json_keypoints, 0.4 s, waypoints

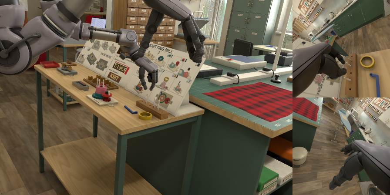R 429 -279 389, 1 0 -100, 100 -1 1, 96, tips 15 -12 123, 26 105 124, 5 106 125, -16 106 122, -40 102 103. L 490 331 117, 11 -5 -99, -86 49 -12, 5, tips 15 -32 124, 22 -60 125, 5 -43 74, -11 -40 66, -27 -37 59. Base. Camera 302 -865 496, 14 93 -33, 99 -12 9
{"right": {"points": [427.8, -279.1, 508.6, 371.2, -279.1, 388.0, 487.2, -279.7, 389.3], "thumb": [15.0, -12.1, 123.1], "index": [25.9, 105.5, 124.4], "middle": [5.0, 106.4, 125.3], "ring": [-16.1, 106.2, 121.7], "little": [-39.7, 102.0, 103.2]}, "left": {"points": [477.3, 336.5, 236.2, 479.4, 336.7, 115.6, 500.7, 324.5, 118.5], "thumb": [14.9, -32.1, 124.4], "index": [21.6, -60.3, 125.1], "middle": [5.0, -43.5, 74.0], "ring": [-11.3, -40.1, 65.6], "little": [-27.0, -37.3, 59.3]}, "base": [0.0, 0.0, 0.000]}

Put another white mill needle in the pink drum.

{"right": {"points": [429.2, -279.3, 508.6, 371.2, -279.3, 388.6, 487.2, -279.2, 388.6], "thumb": [15.0, -12.0, 123.1], "index": [25.9, 105.4, 124.4], "ring": [-16.1, 106.2, 121.8]}, "left": {"points": [510.3, 318.9, 218.2, 512.1, 318.2, 97.5, 531.8, 303.4, 100.5], "thumb": [14.8, -31.8, 124.4], "index": [21.6, -60.4, 125.1], "middle": [5.0, -43.5, 74.1], "ring": [-11.4, -40.2, 64.8], "little": [-27.3, -37.5, 58.4]}, "base": [0.0, 0.1, 0.000]}
